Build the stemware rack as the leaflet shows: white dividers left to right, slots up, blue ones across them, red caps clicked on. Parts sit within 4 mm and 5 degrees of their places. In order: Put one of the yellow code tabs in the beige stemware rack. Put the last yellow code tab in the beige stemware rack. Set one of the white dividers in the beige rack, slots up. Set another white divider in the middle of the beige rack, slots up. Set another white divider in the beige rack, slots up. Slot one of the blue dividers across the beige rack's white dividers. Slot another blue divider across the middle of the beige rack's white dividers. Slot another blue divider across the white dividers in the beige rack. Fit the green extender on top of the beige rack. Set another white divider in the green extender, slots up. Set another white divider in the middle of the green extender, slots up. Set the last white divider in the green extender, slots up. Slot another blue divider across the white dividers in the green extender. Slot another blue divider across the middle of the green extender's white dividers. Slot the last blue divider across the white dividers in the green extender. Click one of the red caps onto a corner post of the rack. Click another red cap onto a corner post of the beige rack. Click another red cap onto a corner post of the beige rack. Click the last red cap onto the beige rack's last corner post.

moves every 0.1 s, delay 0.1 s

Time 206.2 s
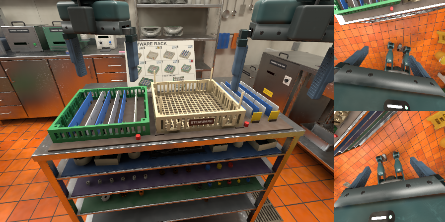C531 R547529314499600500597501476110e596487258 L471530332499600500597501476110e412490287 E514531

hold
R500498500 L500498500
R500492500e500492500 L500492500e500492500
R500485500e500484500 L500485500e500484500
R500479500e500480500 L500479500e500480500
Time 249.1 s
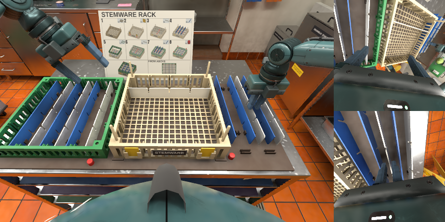C548 R582611353500600500600500500015e614530291 L446574353550587500587450500110e388524284 E500548

R501510500
R500503500
hold
R500499500500500500485
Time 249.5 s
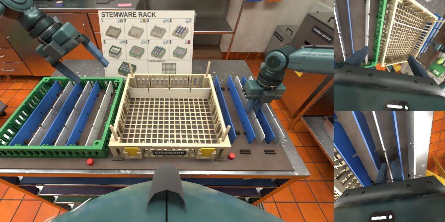C548 R582615353500600500600500500015e614532292 L446574353550587500587450500110e388524284 E500548

R500500500
hold
hold
hold
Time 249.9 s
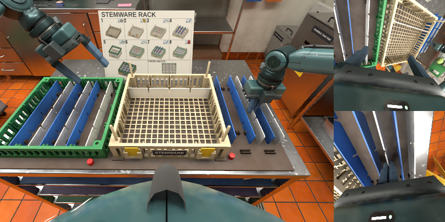C548 R582615353500600500600500500002e614532292 L446574353550587500587450500110e388524284 E500548

hold
R500493500
R500484500
R500470500e503485495
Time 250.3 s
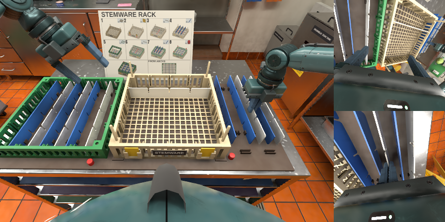C548 R582613353500600500600500500002e614532292 L446574353550587500587450500110e388524284 E500548

R499457500e503478493
R495448500500497500500
R491446500500493500500
R482448500500488500500
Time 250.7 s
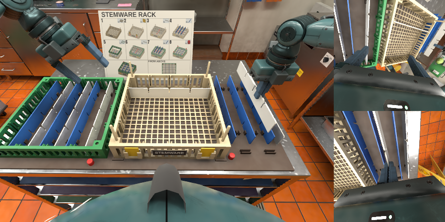C548 R580593353499600500600501503002e615524289 L446574353550587500587450500110e388524284 E500548

R473452500500482499500
R463462500500475499500e482482511
R456474501499471500500e477485515
R454485501499469500500e476491517
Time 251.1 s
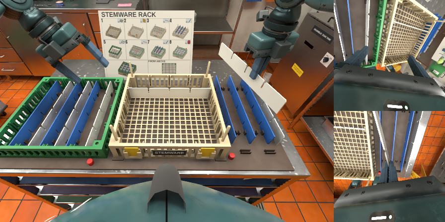C548 R566574353500600500594500534002e611516291 L446574353550587500587450500110e388524284 E500548

R454494500500468500500e476496517
R453499500500468500500e474498517
R453499500500468501500e472500517
R453500500500468501500e471501516
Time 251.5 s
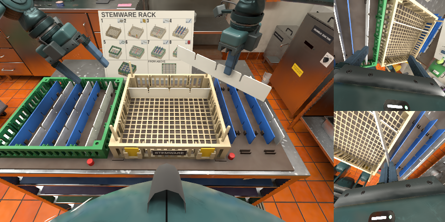C548 R546572353500600499566500575002e599514299 L446574353550587500587450500110e388524284 E500548

R453500500501469500500e469502516
R454500501501469500500e468502514
R457503500500470501500e468504513
R464513500500476501500e475508510
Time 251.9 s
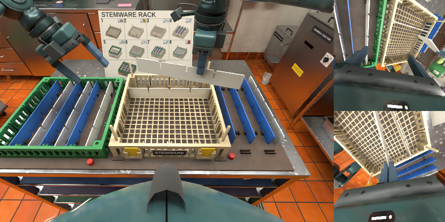C548 R525572353500600500523500597002e585514306 L446574353550587500587450500110e388524284 E500548

R474524500501482502500
R486535500501490503500
R495541501500497503500
R499533500500499502500
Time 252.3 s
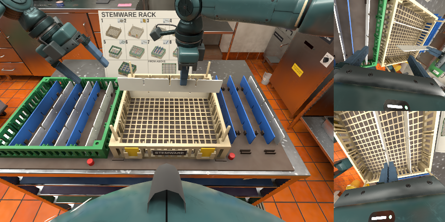C548 R515584353498600500501500600002e577520310 L446574353550587500587450500110e388524284 E500548

R500520500
R501509500
R500502500500501501500
R500500500e500498500
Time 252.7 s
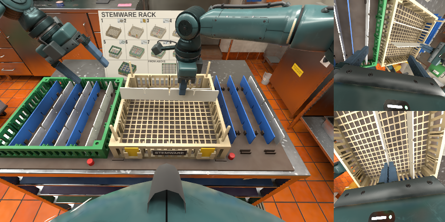C548 R515592353496600500500500600002e578526311 L446574353550587500587450500110e388524284 E500548

Re499497500
hold
R500500500
R500503500
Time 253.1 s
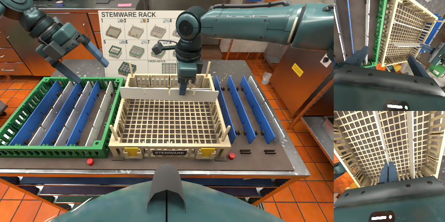C548 R515592353496600500501500600002e578525310 L446574353550587500587450500110e388524284 E500548

R501506500
R501507500
R501506500
R501505499
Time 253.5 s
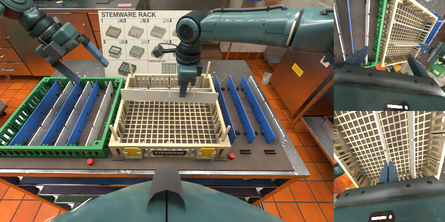C548 R515594353496600500501500600002e578526311 L446574353550587500587450500110e388524284 E500548

R501504499500500499500
R501504500
R500505500500500498500
R499507500500500498500
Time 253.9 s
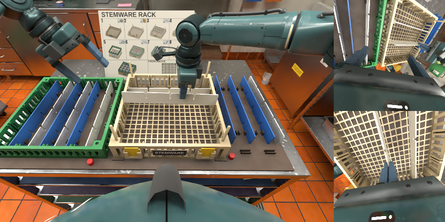C548 R516597353497600500501500600002e578527311 L446574353550587500587450500110e388524284 E500548

R499510500500500498500
R499513500500500498500
R499516500
R500517500
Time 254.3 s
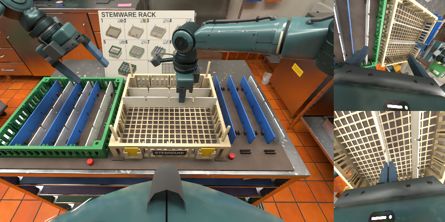C548 R515602353500600500500500600002e576529311 L446574353550587500587450500110e388524284 E500548

R500515500
R500511500e497502501
R500507500
hold
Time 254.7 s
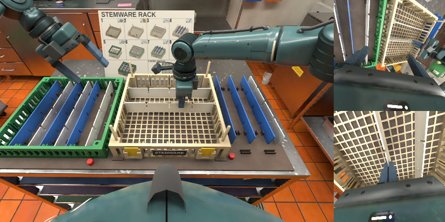C548 R516607353500600500501500600002e574532312 L446574353550587500587450500110e388524284 E500548

hold
hold
R500500500500500500513
hold
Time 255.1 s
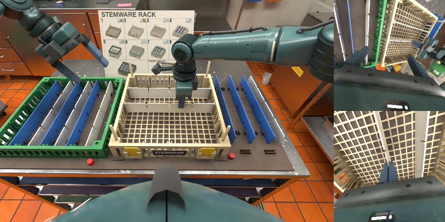C548 R515608353500600500501500600003e574532312 L446574353550587500587450500110e388524284 E500548

hold
hold
hold
hold
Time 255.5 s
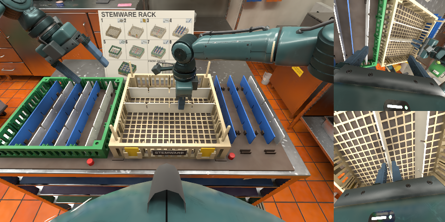C548 R515608353500600500501500600015e574532312 L446574353550587500587450500110e388524284 E500548

R500493500
R501485500
R506476500500504500500
R515472500500509500500
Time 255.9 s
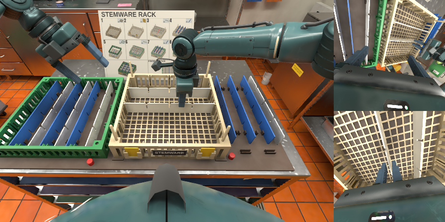C548 R516603353500600500501500600015e575531312 L446574353550587500587450500110e388524284 E500548

R530480500500516500500
R544492499500524500500e535492488
R552501500500529500500e538495485
R555504500499530500500e537497483
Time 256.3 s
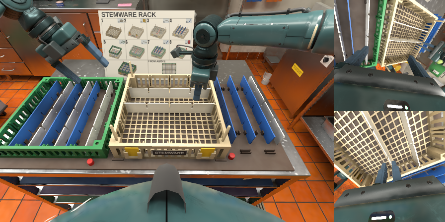C548 R531596353500600501530499595015e586526308 L446574353550587500587450500110e388524284 E500548

R556505500499531500500e536499481
R556505500500531500500e534501480
R557505500500531500500e532502479
R557505500500531500500e529503479
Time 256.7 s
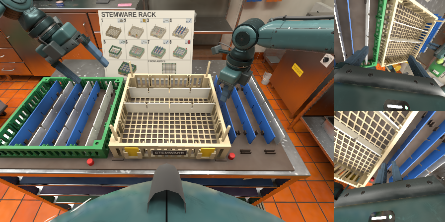C548 R556599353500600500571500570015e602525300 L446574353550587500587450500110e388524284 E500548

R556505500500531500500e525503480
R556505500499531500500
R554504500499530500500
R551505500500528499500
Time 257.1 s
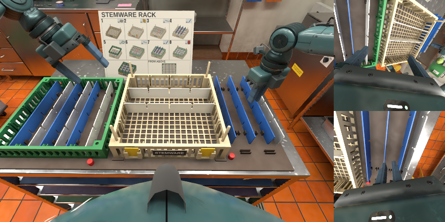C548 R584601353499600500597501524015e617528288 L446574353550587500587450500110e388524284 E500548

R540508500500522499500
R527511500500514500500
R513513500500507500500
R504513500e499501501
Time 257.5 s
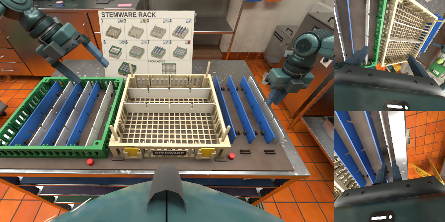C548 R597605353499600500600501500015e620530285 L446574353550587500587450500110e388524284 E500548

R500508501
R499502501
hold
hold
R500507500
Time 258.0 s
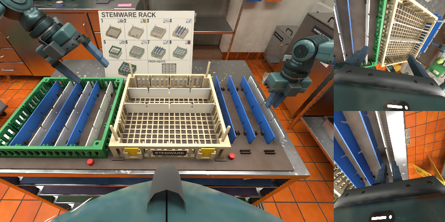C548 R597608353500600500600500500015e619531286 L446574353550587500587450500110e388524284 E500548

R500514500
R500517500
R500516500
R500510500
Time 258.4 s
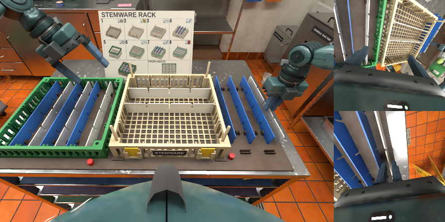C548 R597613353500600499600500500015e619533286 L446574353550587500587450500110e388524284 E500548

hold
hold
R500499500500500500485
hold
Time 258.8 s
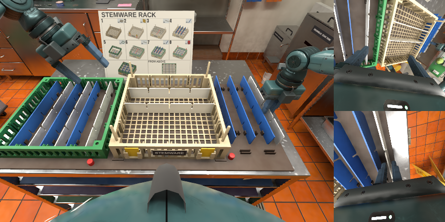C548 R597616353500600500600500500015e619534287 L446574353550587500587450500110e388524284 E500548

R500500500
hold
hold
hold
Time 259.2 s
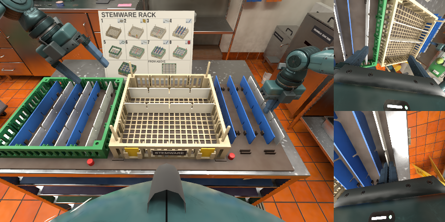C548 R597615353500600500600500500002e619534287 L446574353550587500587450500110e388524284 E500548

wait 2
R500493500
R500483500
R500467500
R499455499e504482492
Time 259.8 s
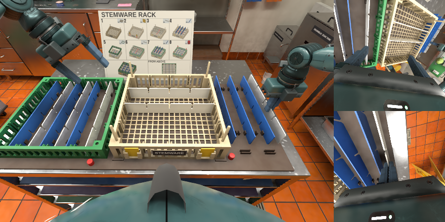C548 R597612353500600500600500500002e619533286 L446574353550587500587450500110e388524284 E500548

R494447499500497500500e502478493
R487445497500493500500e500479495
R477448494500488500500e497479498
R467454491499482500500
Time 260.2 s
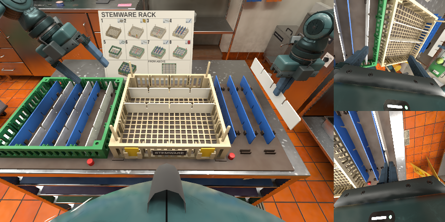C548 R593587352500600500600500507002e620522283 L446574353550587500587450500110e388524284 E500548

R457465489499476500500
R449476488500472500500
R445487487500470500500
R444494486500469500500e482490515
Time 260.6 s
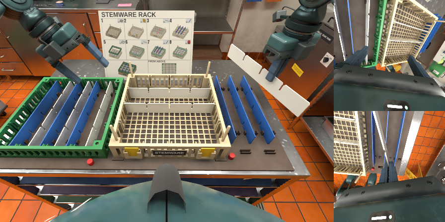C548 R576573348500600500592500539002e617517285 L446574353550587500587450500110e388524284 E500548

R443498486500469500500e479491517
R442499486500469500500e476494519
R443500486500468501500e472495521
R443500486500468501500e470497521
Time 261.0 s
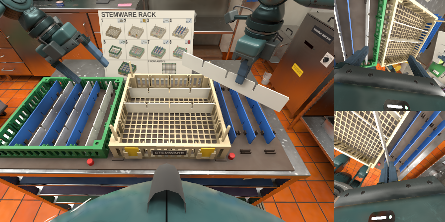C548 R550571342501600500563500577002e607514293 L446574353550587500587450500110e388524284 E500548

R443501485500469500500e466497521
R444503486500470500500e464497519
R453511489500475501500
R465522492500481502500
